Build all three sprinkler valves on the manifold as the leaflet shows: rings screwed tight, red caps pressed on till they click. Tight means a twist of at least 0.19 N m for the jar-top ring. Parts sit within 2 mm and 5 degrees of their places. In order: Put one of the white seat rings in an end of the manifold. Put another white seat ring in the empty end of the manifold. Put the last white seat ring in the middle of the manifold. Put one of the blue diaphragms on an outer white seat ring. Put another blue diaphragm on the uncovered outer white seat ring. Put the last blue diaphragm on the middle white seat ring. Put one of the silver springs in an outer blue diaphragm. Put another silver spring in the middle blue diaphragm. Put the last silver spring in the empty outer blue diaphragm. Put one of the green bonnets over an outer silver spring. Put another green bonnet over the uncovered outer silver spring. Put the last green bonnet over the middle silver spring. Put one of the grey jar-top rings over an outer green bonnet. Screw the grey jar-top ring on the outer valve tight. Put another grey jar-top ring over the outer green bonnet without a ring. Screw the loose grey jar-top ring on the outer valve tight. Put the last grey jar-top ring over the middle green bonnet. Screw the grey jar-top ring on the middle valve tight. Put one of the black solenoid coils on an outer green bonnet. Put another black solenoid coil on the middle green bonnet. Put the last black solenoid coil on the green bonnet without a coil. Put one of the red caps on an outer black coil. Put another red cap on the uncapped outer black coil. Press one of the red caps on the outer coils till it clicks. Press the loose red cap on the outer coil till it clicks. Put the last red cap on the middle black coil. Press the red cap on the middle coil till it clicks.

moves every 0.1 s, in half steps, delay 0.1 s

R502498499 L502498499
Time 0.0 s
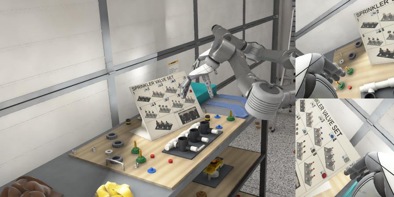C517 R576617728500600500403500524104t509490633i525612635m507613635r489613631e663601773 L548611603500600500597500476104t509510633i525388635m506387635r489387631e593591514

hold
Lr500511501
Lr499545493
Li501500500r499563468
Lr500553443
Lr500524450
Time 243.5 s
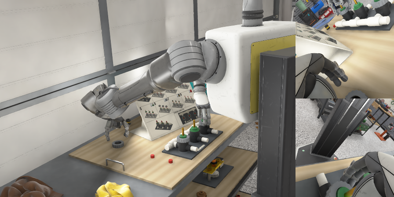C517 R562662652498600500510500401060t512513634i526589636m507589636r489544567e629570649 L450668634500600500412500452077t511496634i526403636m506403635r489457571e462594549

R501498498503410497500r500500502
R501498498503428497500
R501498498503452497500r500500501
R503498499503470497500
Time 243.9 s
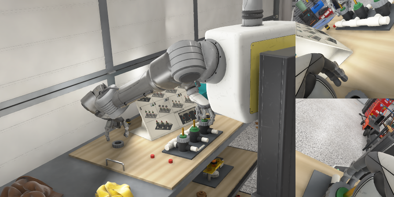C517 R562662652498600499568501427060t512513634i525589636m507589636r489544571e617570649 L450668634500600500412500452077t511496634i526403636m506403635r489457571e462594549

R503498499501484498500
hold
hold
R501498498502502501500t500502500i500499500m500498500
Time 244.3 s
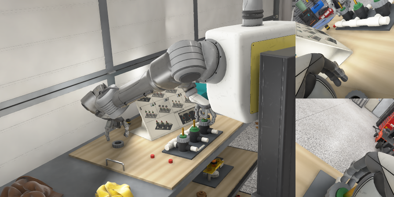C517 R563662652500600500578500437060t512513634i525589636m507589636r489544571e614570648 L450668634500600500412500452077t511496634i526403636m506403635r489457571e462594549

R501498498502506501500t501505500i500495500m500495500
R501498498500514500500m500495500
R503498499500522500500t500499500i500495500m500494500
R503498499500542500500t500504499i500498499m500498499e508502501
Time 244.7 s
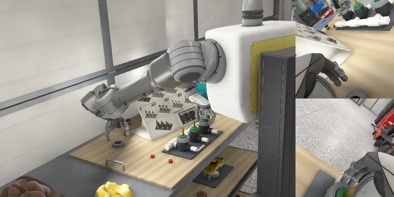C517 R562662652500600500575500434056t513514634i525586636m507586636r489544571e615570648 L450668634500600500412500452077t511496634i526403636m506403635r489457571e462594549

R501500498500564500500t501513498i500495499m500495498r500500497
R500498500499582502500t502522497i499492499m500492498
R503498499499594502500t501521497i499491499m500490498r500500497e558502503
R503498499499600502500t501521497i499489499m499489498r500500497
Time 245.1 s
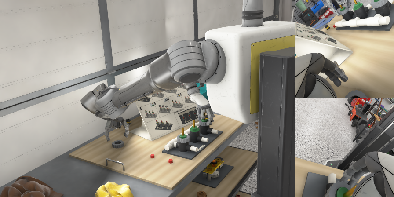C517 R562662652500600500542500409053t513516634i526585635m507585635r489544569e621571649 L450668634500600500412500452077t511496634i526403636m506403635r489457571e462594549

R503498499499600502500t501520497r500500497
R503498499499600502500t501520497r500500497e582496496
R503498499499600502500t501520497r500501497
R501498498501600503500t501521497r500501497
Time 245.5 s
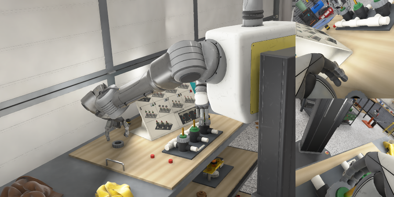C517 R562662652500600500472500404052t513516634i526585635m507585635r489544566e637570649 L450668634500600500412500452077t511496634i526403636m506403635r489457571e462594549

R502498501501598503500t501521497r500501497e574478490
R502498501501584503500t501521497r500501497
R502498501501566503500t501520497
R501498498501546503500t501520496i498488498m500488497r500501498e518478499
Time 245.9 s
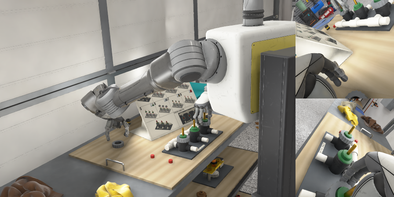C517 R563662652501600500418501443052t513517634i526585636m507586635r489545562e652565647 L450667634500600500412500452077t511496634i526403636m506403635r489457571e462594549

R501498498501528503500t501520496r500501499
R500498500502514501500t501520496
Rt501520497i498489499
Rt501520497
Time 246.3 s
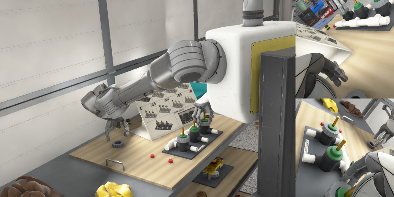C517 R562662652500600500407500463052t513516634i526585635m507585635r489546560e655561647 L450668634500600500412500452077t511496634i526403636m506403635r489457571e462594549

Rt502520497
Rt501515498i499492499m499492498
Rt500505500i500497500m500497500
Rt500499500i500501500m500501500
R501498498500496500500
R501498498500494500500i500501500m500501500
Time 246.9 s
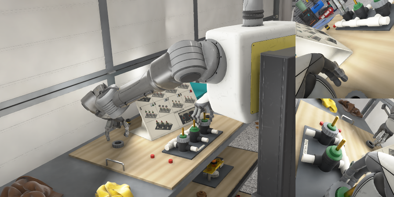C517 R563662652500600500407500464056t513515634i526587636m507587636r489546560e655561647 L450668634500600500412500452077t511496634i526403636m506403635r489457571e462594549

R501498498500484500500t500499500
R501498498503468499500t500498500i500502500m500502500
R501500498501440498500i500502500m500502500
R500498496500414500500m500502500
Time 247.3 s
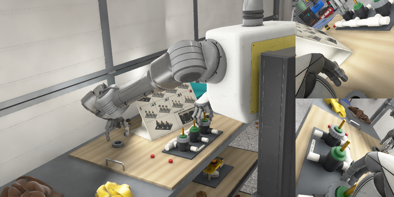C517 R563662652500600501414500448059t513514634i526589636m507589636r489546560e654563647 L450668634500600500412500452077t511496634i526403636m506403635r489457571e462594549

R500496496498402499500e417536510
R499498497499398497500m500500499r500499503
R497496497501398498500i499499500m500499500r500498505e398516509
R500498496501402498500r500497507
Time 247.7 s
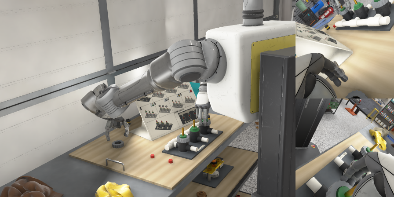C517 R563662652499600500468500405061t512513634i526590636m507590635r489546562e641569649 L450668634500600500412500452077t511496634i526403636m506403635r489457571e462594549

R499496497502416496500r500498507
R501498498502434496500r500499505
R501498498502454496500r500500503e449500498
R501498498501470498500r500500502
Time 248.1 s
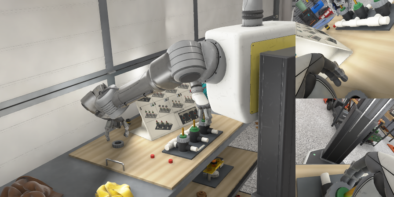C517 R563662652499600500523500403060t512513634i525589636m507589636r489543570e626571649 L450668634500600500412500452077t511496634i526403636m506403635r489457571e462594549

hold
R503500499501496498500
hold
hold
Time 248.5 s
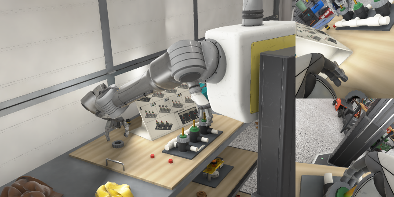C517 R562662652500600500532500405060t512513634i525589636m507589636r489543571e623571649 L450668634500600500412500452077t511496634i526403636m506403635r489457571e462594549

R501498498502502501500t500502500i500499500m500498500
R501498498502506501500t501505500i500495500m500495500
R501498498500514500500m500495500
R501498498500524500500t500499500i500495500m500499500
R503498499500546500500t500505500i500499500m499497499
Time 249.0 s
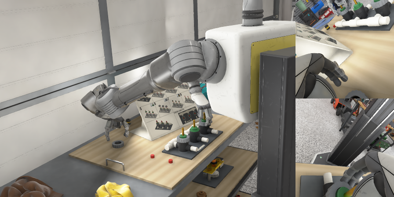C517 R562662652500600500529500404056t513514634i525586636m507587636r489543571e624571649 L450668634500600500412500452077t511496634i526403636m506403635r489457571e462594549

R503498499500568500500t501513499i499495499m499494498r500501498e548498501
R503498499499588502500t502521497i499492499m499490498r500500497
R501498498499600502500t501521497i499491499m500489498r500500497e582490496
R503498499499606502500t501521497i499489499m500489498r500500497
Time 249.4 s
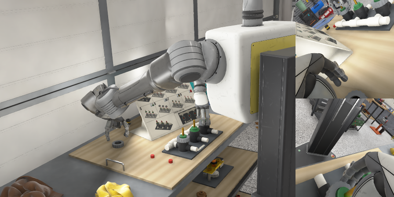C517 R562662652500600501483501401053t513516634i526586636m507586635r489544569e634570649 L450668634500600500412500452077t511496634i526403636m506403635r489457571e462594549

R503498499499606502500t501521497r500500497
R503496497501592503500t501521496r500500497e567472491
R503498497501574503500t501521496i497489498r500501497
R502498496500552504500t501521496r500501497
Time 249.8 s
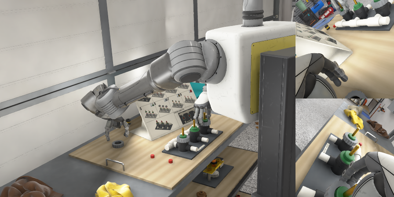C517 R562662652501600500423501436052t513517634i527585636m507585635r489543565e650565648 L450667634500600500412500452077t511496634i526403636m506403635r489457571e462594549

R500496500500534504500t501520496r500501497
R500498500499518502500t502521496r500501497
Rt502521496
R502496496t502521497r500501499
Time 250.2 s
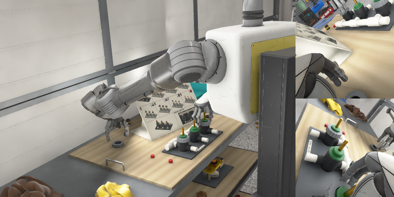C517 R562662652500600500409500458052t513517634i527585635m507585635r489545562e654562647 L450668634500600500412500452077t511496634i526403636m506403635r489457571e462594549

Rt502521497r500501499
Rt501516498i498492499m500492498
Rt500505500i499497500m500497500
Rt500499500i500501500m500501500r500499501
R503498497502502501500
R503498497502498501500i500501500m500501500
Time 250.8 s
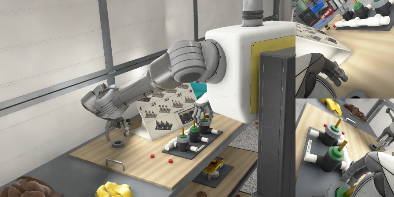C517 R562662652500600500409499458054t513515634i526586636m508586636r489546560e655562647 L450668634500600500412500452077t511496634i526403636m506403635r489457571e462594549

R501498498500488500500t500499500
R501498498501476498500t500497500i500502500m500502500
R499498497501454498500i500502500
R499498497500434500500i500502500m500502500e449530507
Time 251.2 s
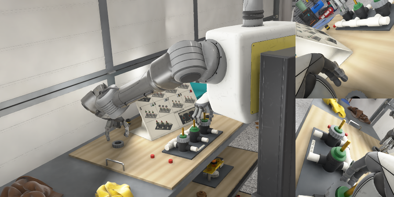C517 R563662652500600500413500450058t513514634i527588636m507588636r489545561e654563647 L450668634500600500412500452077t511496634i526403636m506403635r489457571e462594549

R499498497500422500500
R499498497500422500500i500499500m500500499r500499503
R499498497499434497500i499499500r500499506e431518508
R499498497499448497500t500501500m499499500r500499506
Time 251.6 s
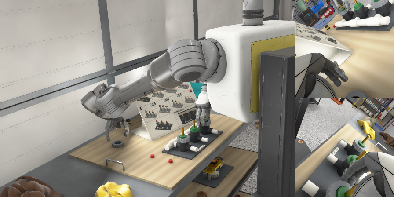C517 R563662652499600501448500414061t512512634i527590636m507590636r489545562e644569648 L450668634500600500412500452077t511496634i526403636m506403635r489457571e462594549

R499496497501464498500r500499506
R502496496501476498500r500499504
Rr500500503
hold
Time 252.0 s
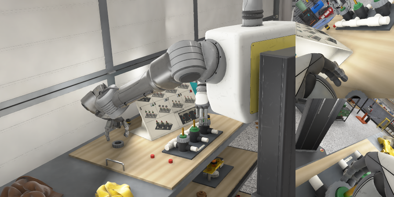C517 R562662652499600500475500403060t512513634i526589636m507589636r489543569e637570649 L450668634500600500412500452077t511496634i526403636m506403635r489457571e462594549

Rr500500501
hold
Rt500501500i500498500m500498500
Rt501504500i500495500m500495500
R501498498500504500500m500495500
R501498498500510500500t501504500i500500499m500499500
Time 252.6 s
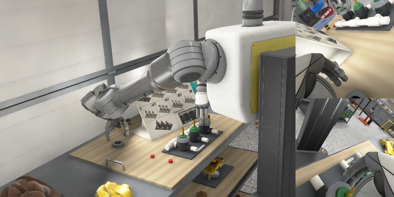C517 R563662652500600500476500403057t513514634i526587636m506587636r489543571e636570649 L450668634500600500412500452077t511496634i526403636m506403635r489457571e462594549

R501498498500520500500t500504499i500498499m500498499
R501500498500536500500t501512498i499494499m500494498r500501498
R503500499500554500500t501519497i499490499m500490497r500500497e538490497
R503498499502570501500t501520497m500489498r500500497
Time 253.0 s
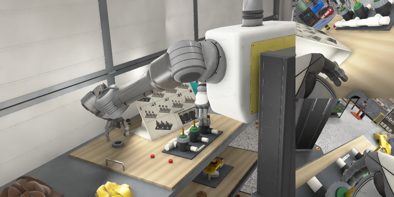C517 R562662652500600500462500407054t513516634i526586635m507586635r489543571e639570649 L450668634500600500412500452077t511496634i526403636m506403635r489457571e462594549

R501496498501578503500t501521497i499490499m500488498r500500497
R500496500501572503500t501520497r500500497
R503498497499558502500t501520497r500500497e532478496
R503498497501542503500t501520497r500501497
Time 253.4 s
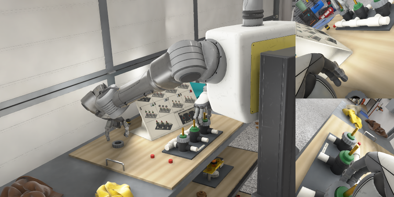C517 R562662652501600500423501437052t513516634i527585635m507585635r489544566e650566647 L450668634500600500412500452077t511496634i526403636m506403635r489457571e462594549

R501496498501528503500t502520496i497490499r500501497
Rt502520496r500501497
Rt502521496r500501497
Rt502520497
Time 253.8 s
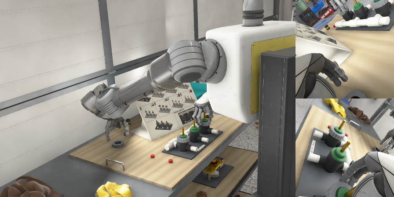C517 R563662652500600500412500453052t513516634i527585635m508585636r489545563e654562647 L450668634500600500412500452077t511496634i526403636m506403635r489457571e462594549

Rt502520497r500501499
Rt502515498i498492499m499491498 L502498496t500498500i500501500m500502500
Rt500505500i499497500m500497500 L502508496t501494500i500504500m500505500
Rt500499500i500501500m500501500r500499500 L501520498
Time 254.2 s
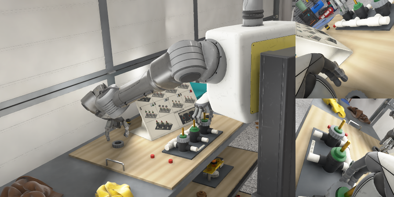C517 R563662652499600500412500453053t513516634i527585635m508586636r489546561e654562647 L450668634500600500412500452075t511495634i526403636m506404635r489457571e462594549

L501528498501500503500t501495500i500504500m500505500
Ri500501500m500501500 L503528497t501495500i500504500m500505500
R501496498500502500500t500499500i500501500 L502522494t501495500i500504500m500505500
R501490498t500497500i500503500m500502500 L502514494500500500500t501495500i500505500m500505500
